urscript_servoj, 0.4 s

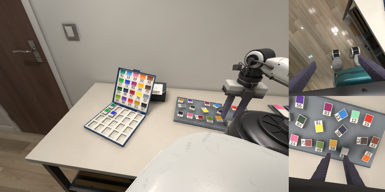R joints 94 142 -87 107 -91 96 31, 54 -634 73, 0 0 -100, -91 -42 0, 39. L joints 138 32 -91 110 -42 98 -98, 288 101 317, 0 0 -100, 0 -100 0, 128. Torso joints 290. Base. Head -55 35. Camera 120 -72 476, 47 -67 -57, -82 -57 0
servoj([1.6355, 2.4767, -1.5149, 1.8729, -1.5866, 1.6754, 0.5360]) # right
rq_move(177) # right
servoj([2.4170, 0.5646, -1.5873, 1.9282, -0.7417, 1.7143, -1.7191]) # left
rq_move(0) # left
set_torso([0.290])
set_base([0.000, 0.000, 0.0000])
set_head([-0.9599, 0.6104])

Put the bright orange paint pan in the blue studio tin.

servoj([1.7040, 2.5589, -1.5127, 1.6337, -1.6753, 1.7076, 0.4466]) # right
servoj([2.4186, 0.5630, -1.5864, 1.9253, -0.7406, 1.7164, -1.7196]) # left
set_head([-0.9583, 0.6104])
